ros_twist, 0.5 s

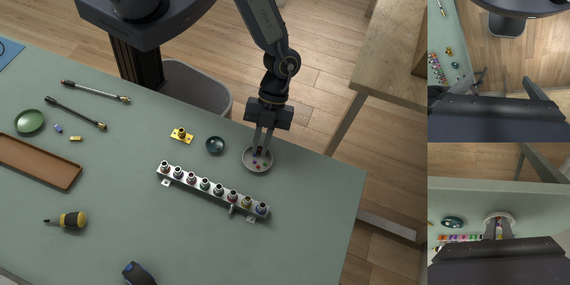R 571 -312 21, 17 -52 -84, 94 33 -1, 12. L 370 -75 334, 0 0 -100, 0 100 0, 110. Camera 724 -766 808, -28 44 -85, 83 56 2

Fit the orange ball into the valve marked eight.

right_twist: {linear: {x: 0.000, y: -0.001, z: -0.001}, angular: {x: 0.00, y: 0.00, z: 0.00}}
right_gripper: {position: 0.008}
left_twist: {linear: {x: 0.000, y: 0.000, z: 0.000}, angular: {x: 0.00, y: 0.00, z: 0.00}}
left_gripper: {position: 0.110}
